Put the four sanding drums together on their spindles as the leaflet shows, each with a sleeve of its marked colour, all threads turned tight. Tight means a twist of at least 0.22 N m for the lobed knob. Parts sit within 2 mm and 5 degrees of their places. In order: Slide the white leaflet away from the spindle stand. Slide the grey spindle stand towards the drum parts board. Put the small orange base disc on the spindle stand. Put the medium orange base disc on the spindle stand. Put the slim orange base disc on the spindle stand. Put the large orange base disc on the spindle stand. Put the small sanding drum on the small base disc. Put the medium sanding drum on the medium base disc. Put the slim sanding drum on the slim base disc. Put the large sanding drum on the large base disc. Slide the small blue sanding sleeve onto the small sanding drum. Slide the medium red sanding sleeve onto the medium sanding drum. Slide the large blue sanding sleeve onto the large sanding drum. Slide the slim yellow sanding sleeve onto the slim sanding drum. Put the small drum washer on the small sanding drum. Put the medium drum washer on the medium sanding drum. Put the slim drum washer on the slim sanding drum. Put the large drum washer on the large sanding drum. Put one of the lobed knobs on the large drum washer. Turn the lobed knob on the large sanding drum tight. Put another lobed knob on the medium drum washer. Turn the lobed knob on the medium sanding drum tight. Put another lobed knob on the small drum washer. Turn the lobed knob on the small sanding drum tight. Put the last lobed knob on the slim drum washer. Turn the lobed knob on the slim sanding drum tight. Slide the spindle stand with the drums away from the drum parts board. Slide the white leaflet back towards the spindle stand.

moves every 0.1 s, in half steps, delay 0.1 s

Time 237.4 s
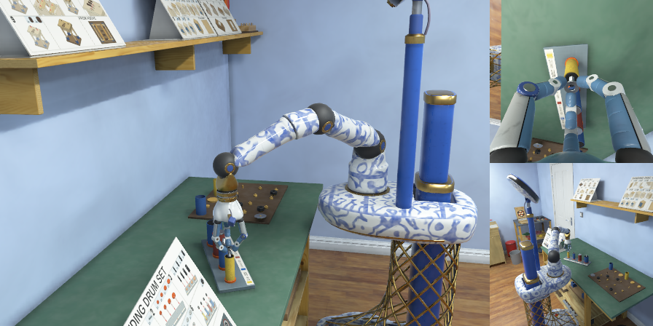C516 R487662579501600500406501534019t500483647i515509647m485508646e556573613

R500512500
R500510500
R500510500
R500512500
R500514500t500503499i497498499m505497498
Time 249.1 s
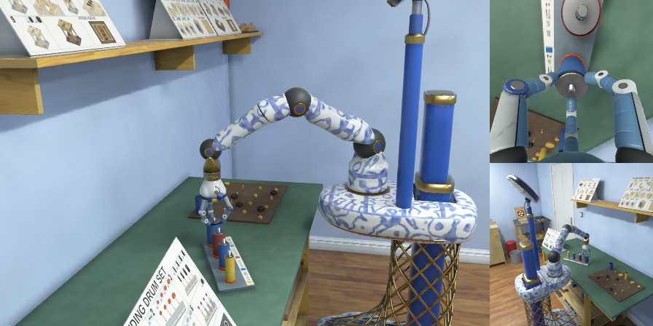C516 R471667643501600501401501517046t500469647i527515647m473515647e542564641

Rt500494500i505503500m495503500
hold
Rt500496500
Ri502501500
R500498500
R500486500
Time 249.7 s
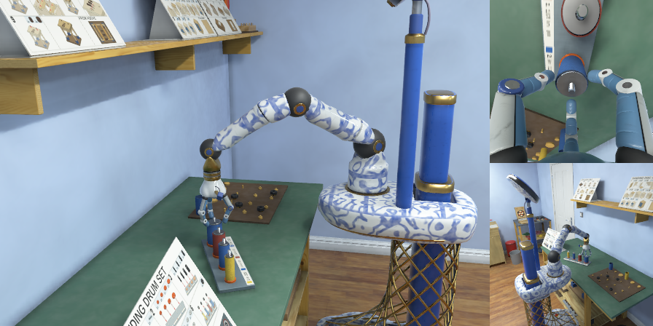C516 R471667643501600501401501517057t500463647i532518647m468518647e542564641

R501472504
R502466516
R504470532500498500500
R506476558500496500500e505480521
R509484580500492500500t500503500i497499500m503498500e503480530
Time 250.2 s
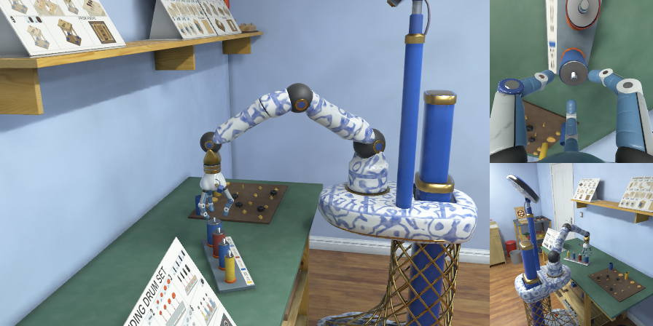C516 R471661646501600501401501516058t500463647i532518647m468519647e544561643

R512490598500486500500t500505500i495497500m505497500
R512494608500482500500t500505500
R510498611500478500500t500505500i495497500m504498500
R510502611500476500500t500507498i492495497m509495497
R510506611502474500500t500502500i498499500m502499500
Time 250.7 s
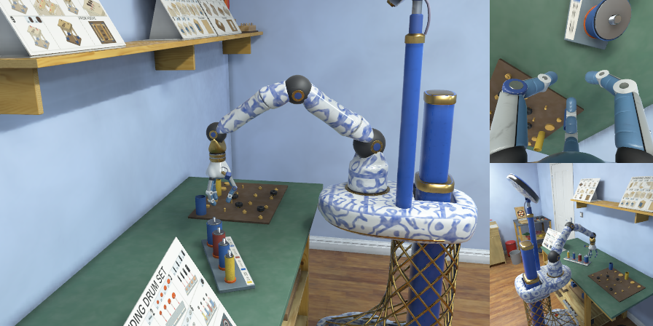C516 R474658669501600500400501505048t500468647i528516647m472516647e544556655

R512506610502474500500
R512508608500474500500
R510510611500472500500
R510512611500472500500e489518558
R510512611502474500500
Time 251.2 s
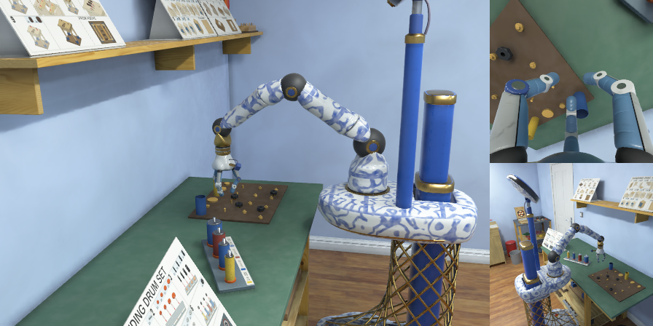C516 R477660701501600499402501478042t500471647i525514647m475514647e542556673

R512514608502474500500
R512516610500474500500
R512520608500474502500
R512520608500476502500
R511522606500478500500
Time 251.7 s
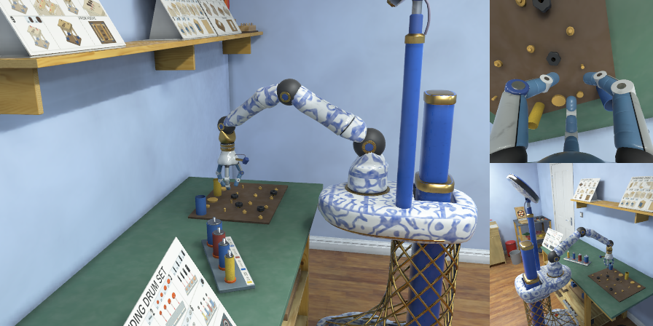C516 R481665730501600499411501455042t500471647i525514647m475514647e540564690

R511526604502482500500
R508530593502486501500
R506530577500492502500
R507528554
R503526530
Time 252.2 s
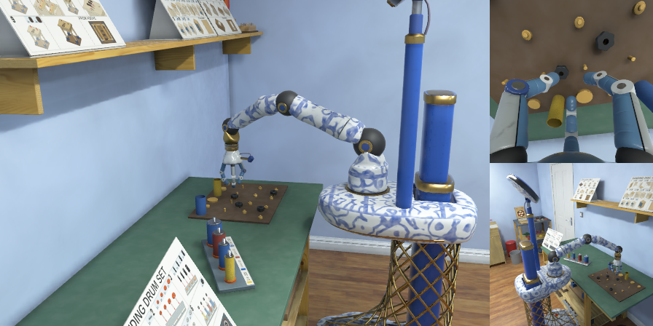C516 R483672756502600499419501442042t500471647i525514647m475515647e540577708

R501516512502500501500
hold
hold
hold
R500514500
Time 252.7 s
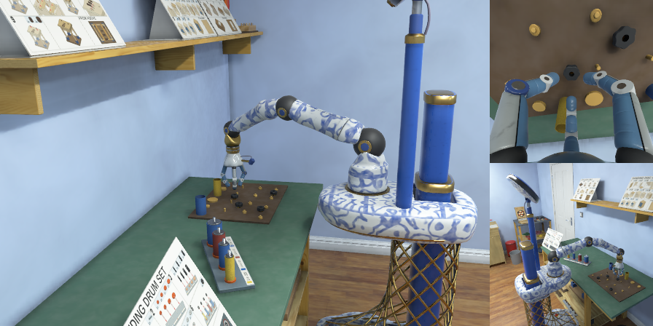C516 R484676760501600499419501442042t500471647i525514647m475515647e540581711

R500530500
R498544500
R498548500
R500542500
R502530500t500503500i497499500m503498500
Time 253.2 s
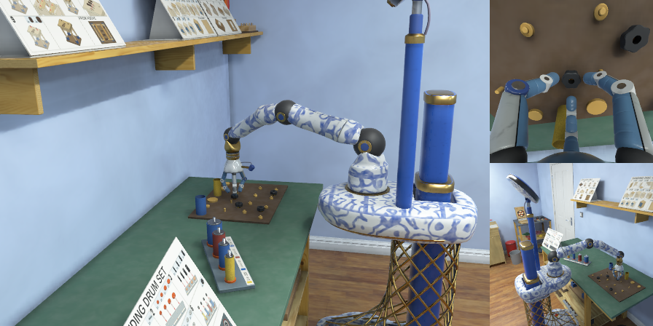C516 R484683760501600499419501442042t500471647i525514647m475515647e539586712

R500516500t500509500i495497500m505497500
Rt500505500
R500500500t500505500i495497500m505497500
Rt500504500i495497500m505497500
Rt500504498i496498498m504497498
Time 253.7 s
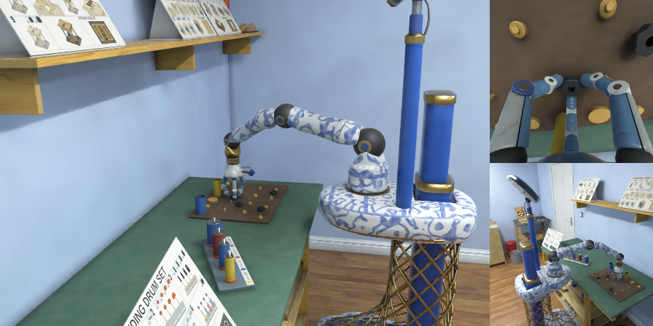C516 R484688760501600499419501442030t500477647i520512647m480512647e539589712

Rt500511495i487493493m513493493
R500496500t500512494i486491492m514492492
R500484500i486491493
R500468498t500513495i485490492m515491492
R500460490500498500500t500513494i484490491m516491491
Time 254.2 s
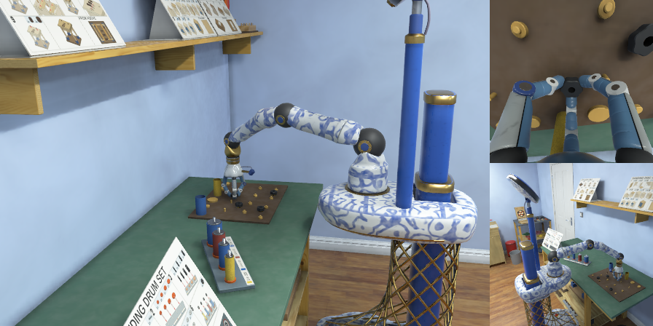C516 R484687760501600500419500442024t500480646i518510646m483510646e539588712

R498456476500496500500e498462476
R496456450500488500500
R492456426500478498500m515491492
R490456408500462498500t500514494i483489491m516490491
R490460398500446498500t500516493i480488489m519489490
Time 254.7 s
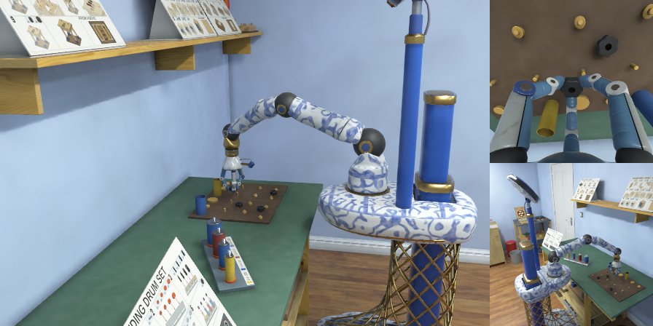C516 R483676750501600500424500434024t500480646i518510646m483510645e539576704

R489464394500432500500t500518492i478487487m521488488
R488466392498424499500t500518491i478486486m522488487
R490468391498422499500i479487487m521488487
R490470391500422498500t500516492i480487488m520488488
R488472390500422500500m519489489
